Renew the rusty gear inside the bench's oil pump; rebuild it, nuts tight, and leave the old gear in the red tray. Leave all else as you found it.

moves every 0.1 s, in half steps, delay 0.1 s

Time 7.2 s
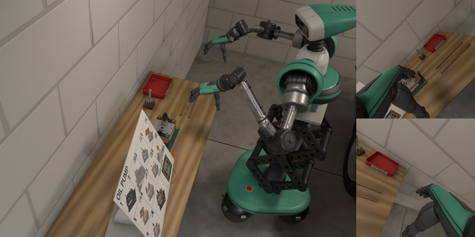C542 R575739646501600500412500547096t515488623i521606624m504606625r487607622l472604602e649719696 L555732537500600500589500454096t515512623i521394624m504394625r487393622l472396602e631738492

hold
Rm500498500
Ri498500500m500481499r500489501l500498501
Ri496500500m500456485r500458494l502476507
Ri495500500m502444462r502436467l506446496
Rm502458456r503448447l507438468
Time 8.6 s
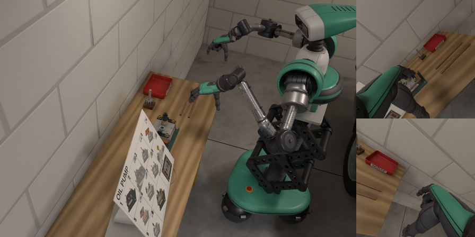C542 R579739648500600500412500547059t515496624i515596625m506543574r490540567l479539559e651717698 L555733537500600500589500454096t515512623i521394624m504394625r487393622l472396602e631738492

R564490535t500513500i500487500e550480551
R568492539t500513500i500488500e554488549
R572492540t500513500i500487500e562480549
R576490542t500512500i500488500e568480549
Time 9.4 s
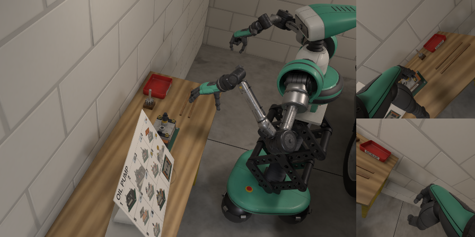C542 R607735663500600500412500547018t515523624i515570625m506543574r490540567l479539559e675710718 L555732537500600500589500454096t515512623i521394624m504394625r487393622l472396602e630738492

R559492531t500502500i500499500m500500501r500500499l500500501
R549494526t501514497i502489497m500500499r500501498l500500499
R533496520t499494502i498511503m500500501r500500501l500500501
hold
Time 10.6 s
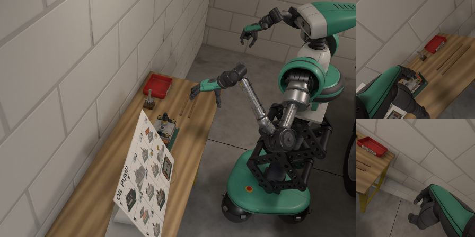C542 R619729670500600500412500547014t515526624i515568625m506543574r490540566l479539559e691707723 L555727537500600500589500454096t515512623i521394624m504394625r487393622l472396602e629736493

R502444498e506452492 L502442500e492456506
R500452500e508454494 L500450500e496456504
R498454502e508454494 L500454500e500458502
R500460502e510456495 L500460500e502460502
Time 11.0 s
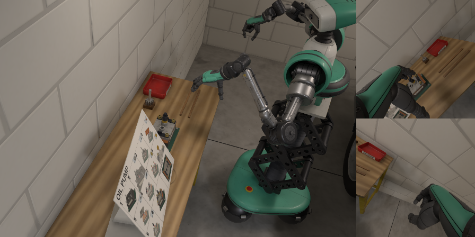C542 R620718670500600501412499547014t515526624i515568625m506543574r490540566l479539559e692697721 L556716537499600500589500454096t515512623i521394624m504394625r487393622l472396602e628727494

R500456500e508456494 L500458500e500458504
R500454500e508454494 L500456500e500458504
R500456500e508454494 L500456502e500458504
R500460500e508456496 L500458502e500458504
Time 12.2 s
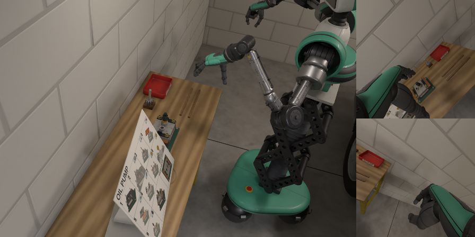C542 R619699670500600500412500547014t515526624i515568625m506543574r490540566l479539559e696675719 L556698537500600500589500454096t515512623i521394624m504394625r487393622l472396602e628708497

L500498500500500500500
L500496500 B501501501
B502507503
B505515507
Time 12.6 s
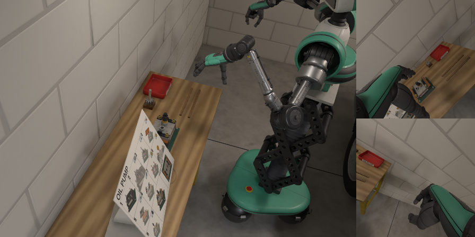C542 R619699670500600500412500547014t515526624i515568625m506543574r490540566l479539559e696676719 L555698537500600500589500454096t515512623i521394624m504394625r487393622l472396602e628708497

B508524511
R493498492502500498500 B511532516
B513540519
B515547523
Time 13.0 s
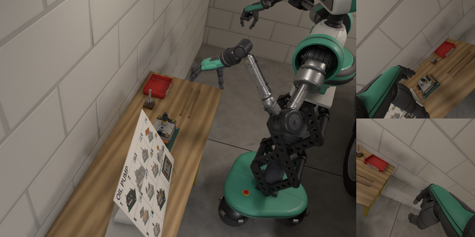C542 R609699660500600500410500544014t515526624i515568625m506543574r490540566l479539559e686676713 L550697525500600499590500457096t515512623i521394624m504394625r487393622l472396602e624708488

B517553526
R500498496 B518559529
B520563530
B521567532
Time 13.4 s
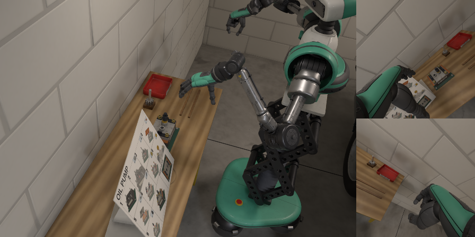C542 R588699637500600500407500537014t515526624i515568625m506543574r490540566l479539559e662675696 L539697498500600499593500464096t515512623i521394624m504394625r487393622l472396602e616708468

B522570534
B522572535
B522572534
B522571534
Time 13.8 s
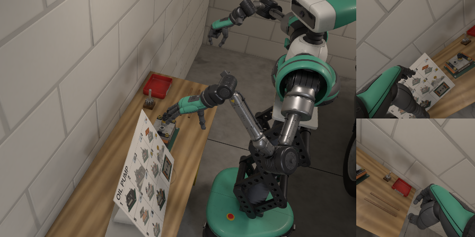C542 R563699605500600501404500528014t515526624i515568625m506543574r490540566l479539559e632675672 L528698461500600500596500473096t515512623i521394624m504394625r487393622l472396602e608708440

B521569533
B521566532
B520562530
B518557528
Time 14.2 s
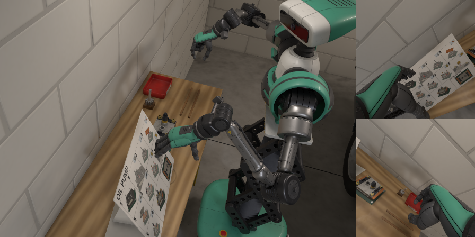C542 R543699571500600501402500519014t515526624i515568625m506543574r490540566l479539559e605675644 L521698425500600500598500482096t515512623i521394624m504394625r487393622l472396602e603708412

B516551525
B514545522
B513538519
B510530515
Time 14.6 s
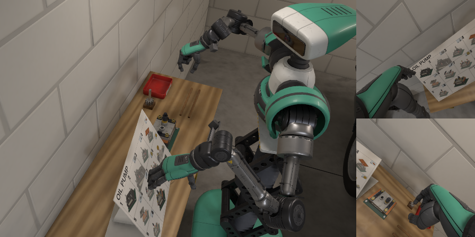C542 R530699545500600501401500512014t515526624i515568625m506543574r490540566l479539559e585675622 L518698399500600500599500489096t515512623i521394624m504394625r487393622l472396602e601708390

B507522510
B504513506
hold
hold
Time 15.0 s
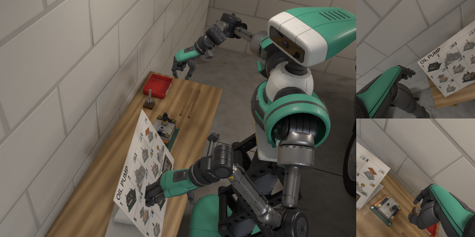C542 R525699535500600501400500509014t515526624i515568625m506543574r490540566l479539559e577675611 L517698388500600500600500492096t515512623i521394624m504394625r487393622l472396602e600708379

hold
hold
hold
hold
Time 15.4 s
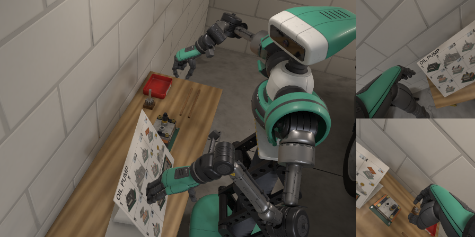C542 R526699537500600501400500509014t515526624i515568625m506543574r490540566l479539559e577675611 L518697389500600500600500492096t515512623i521394624m504394625r487393622l472396602e600708380

hold
hold
hold
E496502
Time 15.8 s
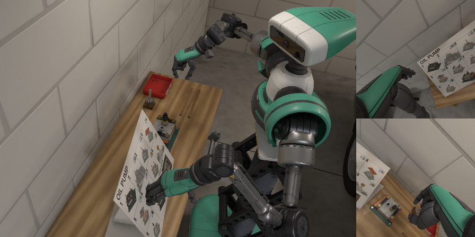C542 R525699536500600501400500509014t515526624i515568625m506543574r490540566l479539559e577675611 L518698389500600500600500492096t515512623i521394624m504394625r487393622l472396602e600708379

E479513
E450532
E415554
E383574
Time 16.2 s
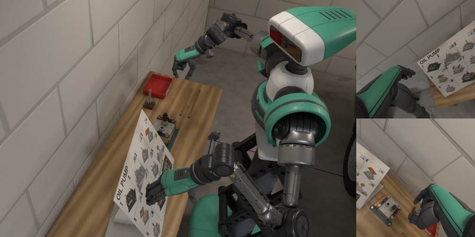C542 R525699536500600501400500509014t515526624i515568625m506543574r490540566l479539559e577675611 L518698389500600500600500492096t515512623i521394624m504394625r487393622l472396602e600708379

E362587
E354591
E361587
E382574
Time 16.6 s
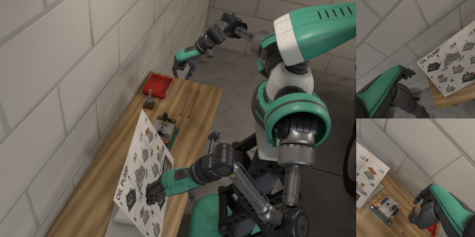C542 R525699536500600501400500509014t515526624i515568625m506543574r490540566l479539559e577675611 L518698389500600500600500492096t515512623i521394624m504394625r487393622l472396602e600708379

E414554
hold
hold
hold
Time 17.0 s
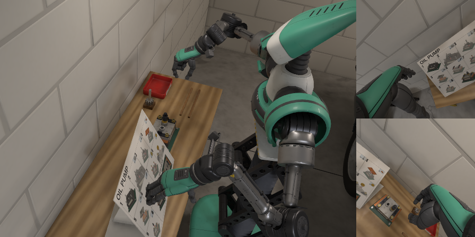C542 R525699536500600501400500509014t515526624i515568625m506543574r490540566l479539559e577675611 L518698389500600500600500492096t515512623i521394624m504394625r487393622l472396602e600708379

hold
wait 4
R502502496499500498500
R506506491494498494500
R511512483489496490500
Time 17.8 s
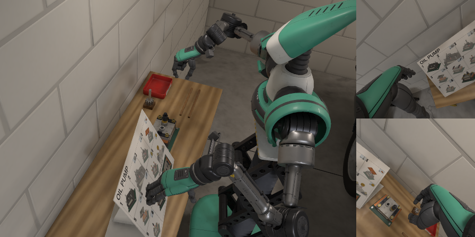C542 R525699536500600501400500509014t515526624i515568625m506543574r490540566l479539559e577675611 L518698389500600500600500492096t515512623i521394624m504394625r487393622l472396602e600708379

R516518477484494487500e507500503
R523524469481492481500e507504507
R528524463476492478500e506506506
R534524454468492473500e508510505
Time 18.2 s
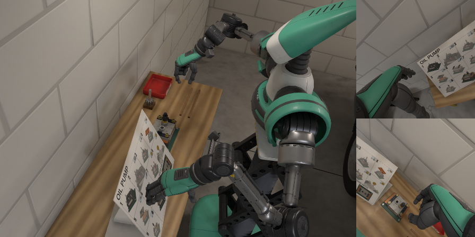C542 R529702531510599491401510505014t515526624i515568625m506543574r490540566l479539559e578676611 L518698389500600500600500492096t515512623i521394624m504394625r487393622l472396602e600708379

R540520448463494469500e512506507
R547514443457496463500e513506508
R552508437451498458500e513510508
R553496435446502454500e513516508
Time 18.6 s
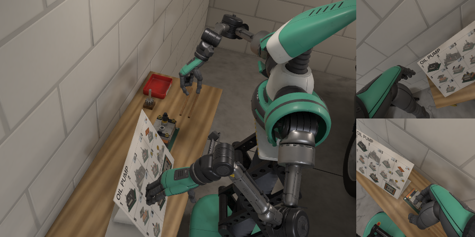C542 R538707519531590468405531495015t515526624i515568625m506543574r490540566l479539559e579678612 L518697389500600500600500492096t515512623i521394624m504394625r487393622l472396602e600708379

R550476434441506450500e514512507
R544464436438512445500e517512508
R530448440435518440500e518512510
R512434449432526437500e520512509
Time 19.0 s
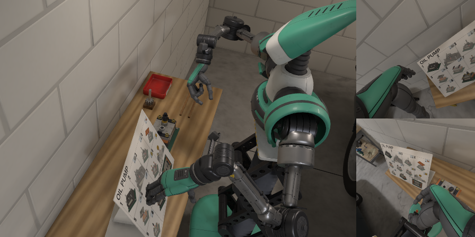C542 R549702505554555437420557481015t515526624i515568625m506543574r490540566l479539559e582680614 L518698389500600500600500492096t515512623i521394624m504394625r487393622l472396602e600708379

R491426461431534430500e521514510
R465420475432542425500e521512510
R436424494433548422500e523516509
R407434515435554418500e523514509
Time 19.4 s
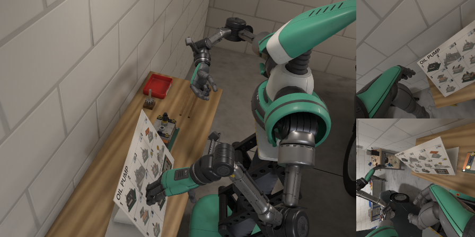C542 R548685495548493413446576464015t515526624i515568625m506543574r490540566l479539559e586683616 L518698389500600500600500492096t515512623i521394624m504394625r487393622l472396602e600708379

R386450534437558414500e520510509
R376462545440558412500e512512504
R374464549442554411500e501512497
R377472549442550411500e490512492
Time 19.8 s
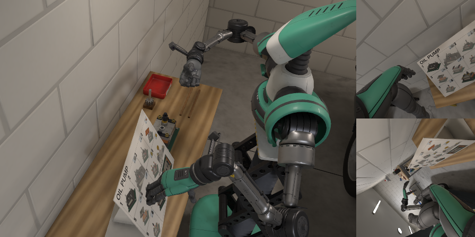C542 R525672500493441419475579445015t515526624i515568625m506543574r490540566l479539559e589685617 L518698389500600500600500492096t515512623i521394624m504394625r487393622l472396602e600708379

R384494552443546408500e486514490
R392522554446544406500
R408546553451540406500
R426566548455536405500e484512487
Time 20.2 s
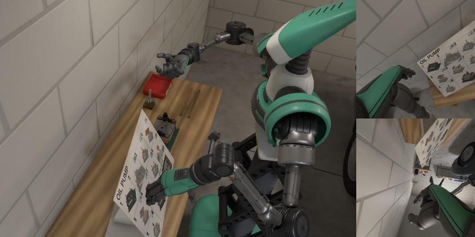C542 R498670512431442457498561421015t515526624i515568625m506543574r490540566l479539559e587687615 L518698389500600500600500492096t515512623i521394624m504394625r487393622l472396602e600708379

R449582538458532403500e487516487
R470594527464528404500e487516487
R492598517468526406500e485510488
R507598514469524408500e485508488
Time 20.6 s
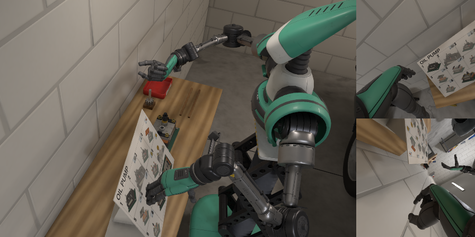C542 R485688522401492488509532406015t515526624i515568625m506543574r490540566l479539559e584690613 L518697389500600500600500492096t515512623i521394624m504394625r487393622l472396602e600708379

R518590520472526409500e490508492
R526576529474528409500
R532562534478530412500
R541550530481528417500
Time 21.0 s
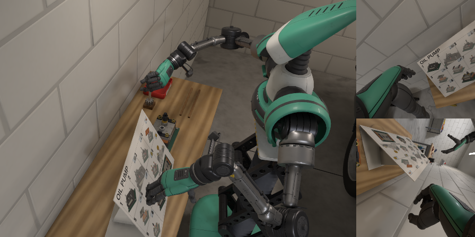C542 R489709526415553502503507400015t515526624i515568625m506543574r490540566l479539559e582691611 L518698389500600500600500492096t515512623i521394624m504394625r487393622l472396602e600708379

R547536524483526423500
R550524518486522431500
R549512513488518438500
R547504510490514444500
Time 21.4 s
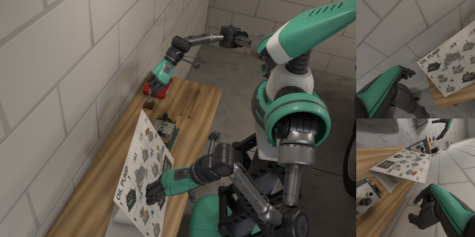C542 R500719532456590505485498401015t515526624i515568625m506543574r490540566l479539559e581690611 L518698389500600500600500492096t515512623i521394624m504394625r487393622l472396602e600708379

R543498508491512453500
R537496505494508461500
R529494505498506471500
R521494503497504478500
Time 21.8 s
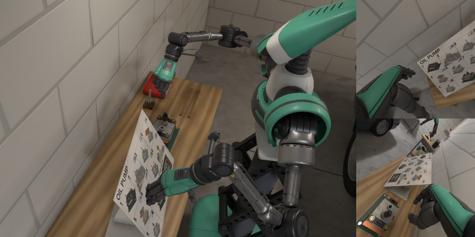C542 R510720533489599501476498403015t515526624i515568625m506543574r490540566l479539559e580689610 L518698389500600500600500492096t515512623i521394624m504394625r487393622l472396602e600708379

R513496501498502487500
R507498500
hold
hold
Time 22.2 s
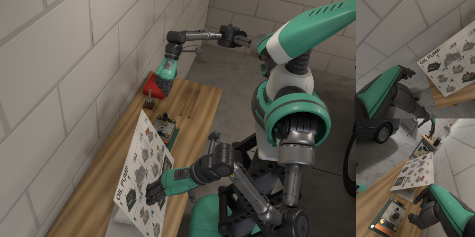C542 R513719534500600500474500403015t515526624i515568625m506543574r490540566l479539559e579689610 L518698389500600500600500492096t515512623i521394624m504394625r487393622l472396602e600708379

R498518501
R498538501500502500500
R498562501
R500574500
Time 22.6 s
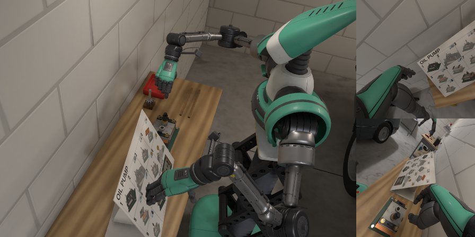C542 R513723534500600500473500404015t515526624i515568625m506543574r490540566l479539559e580690610 L518698389500600500600500492096t515512623i521394624m504394625r487393622l472396602e600708379

R498568501
R500552500
R500532500500502500500
R500518500
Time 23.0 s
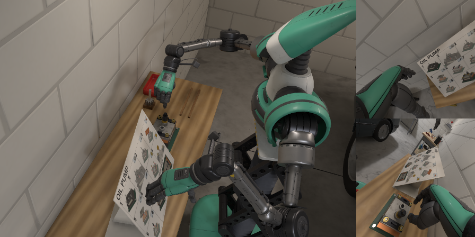C542 R513736534500600500473500404015t515526624i515568625m506543574r490540566l479539559e581694610 L518698389500600500600500492096t515512623i521394624m504394625r487393622l472396602e600708379

R498506501
R500502500
hold
hold
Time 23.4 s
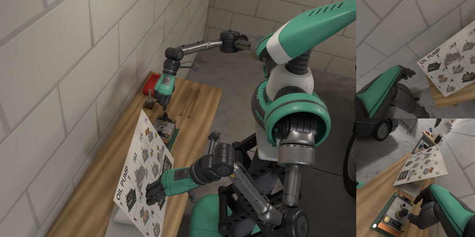C542 R513738534500600500472500404015t515526624i515568625m506543574r490540566l479539559e582695610 L518698389500600500600500492096t515512623i521394624m504394625r487393622l472396602e600708379

R501512502
R501526502
R503538501
R502538499500502500500
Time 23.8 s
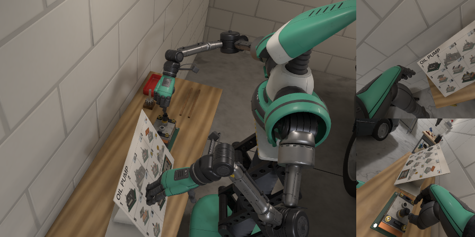C542 R513742534500600500472500404015t515526624i515568625m506543574r490540566l479539559e582696610 L518698389500600500600500492096t515512623i521394624m504394625r487393622l472396602e600708379

R502534499
R501528502
R501520502
R500514500
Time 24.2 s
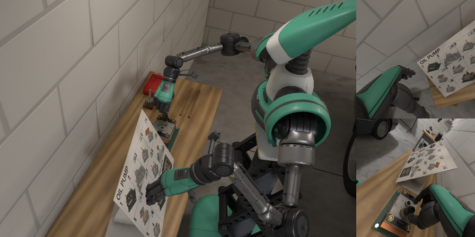C542 R514749534500600500472500404015t515526624i515568625m506543574r490540566l479539559e583698609 L518698389500600500600500492096t515512623i521394624m504394625r487393622l472396602e600708379

hold
R500502500
hold
Rt500505500i500494500
Rt500511500i501489500
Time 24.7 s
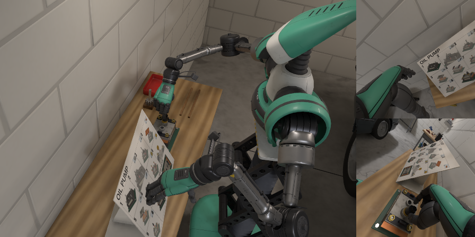C542 R514750534500600500472500404014t515526624i515568625m506543574r490540566l479539559e583699609 L518698389500600500600500492096t515512623i521394624m504394625r487393622l472396602e600708379

Rt500504499i500496499
Rt500500501i500498500
Rt500499500i500499500
Rt501507499i501492499m500500499r500500499
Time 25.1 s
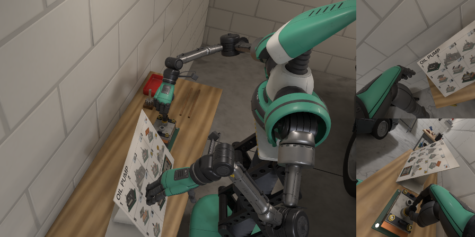C542 R514750534500600500472500404006t515531624i516561625m506543574r490540566l479539559e583699609 L518698389500600500600500492096t515512623i521394624m504394625r487393622l472396602e600708379

Rt501514496i502486496m500500497r500500497l500500497
Rt500501500i500499500m500500501r500500501l501500500
Rt500506498i501494498m500500501r500501500
Rt501512496i502488495m500500498r500501498l500500499
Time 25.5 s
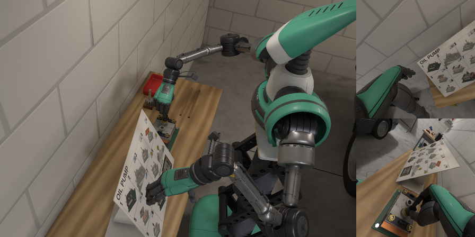C542 R514750534500600500472500404003t515533624i516558626m506543573r490540565l479539558e583699609 L518698389500600500600500492096t515512623i521394624m504394625r487393622l472396602e600708379

Rt502517494i503484493r500500497l500500497
Rr500500497
R500496500m500500497r500500497l501501498
R500490500m500500497l501501498
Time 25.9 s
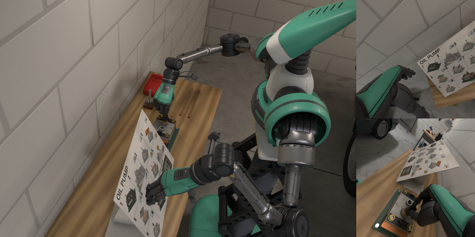C542 R514750534500600500472500404001t515534624i517557625m506543571r490540562l479539556e583699609 L518698389500600500600500492096t515512623i521394624m504394625r487393622l472396602e600708379

R500480500m500500497r500500497l501501498
R500474500m500500497l500500498e496484505
R500472500m500500497r500501497l500500498
R500478500
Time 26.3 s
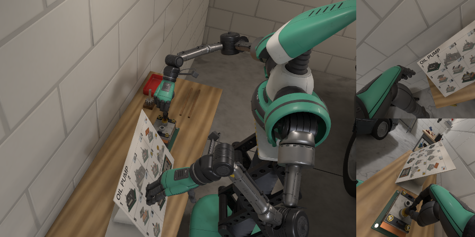C542 R514746534500600500472500404001t515534624i517557625m506544567r490540559l479540553e583698609 L518698389500600500600500492096t515512623i521394624m504394625r487393622l472396602e600708379

R502488499m500500497r500501498l500501498
R500494500
Rm500501498r499501499
hold
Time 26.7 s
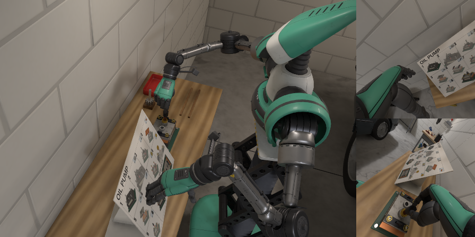C542 R514744534500600500471500404001t515534624i517557625m506544564r490542557l478541551e583696610 L518698389500600500600500492096t515512623i521394624m504394625r487393622l472396602e600708379

hold
R519490504500502500500
R542488509500506500500
R566510514498510501500
R580544517498512501500
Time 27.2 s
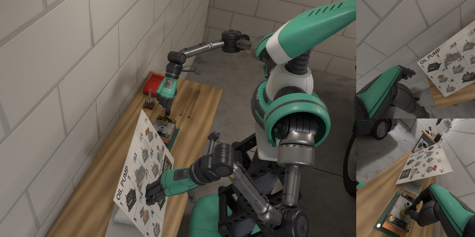C542 R517743535500600500470500405002t515534624i517557625m506545563r490542557l478541551e586695612 L518698389500600500600500492096t515512623i521394624m504394625r487393622l472396602e600708379

R584570519500512500500
R579582518500512500500
R572590515498510501500
R565590512498510501500
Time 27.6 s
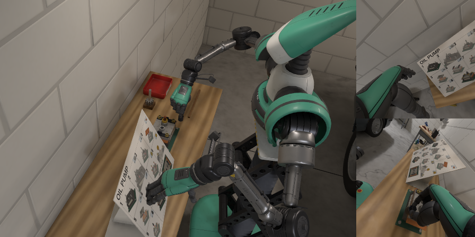C542 R533755538499600500462500408002t515534624i517557625m506545563r490542557l478541551e600694619 L518698389500600500600500492096t515512623i521394624m504394625r487393622l472396602e600708379

R549582509
R530568506500504500500
R512546504
R503526501
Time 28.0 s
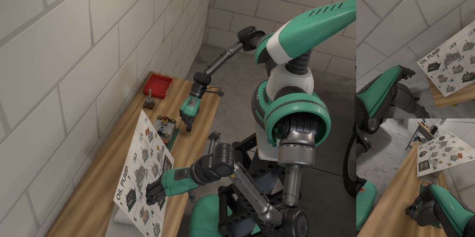C542 R544771540499600499457499410002t515534624i517557625m506545563r490542557l478541551e607695621 L518698389500600500600500492096t515512623i521394624m504394625r487393622l472396602e600708379

R499510498
Rt502512496i501488496r500501499
Rt501504499i501496499
Rt500499500i500501500r500499500
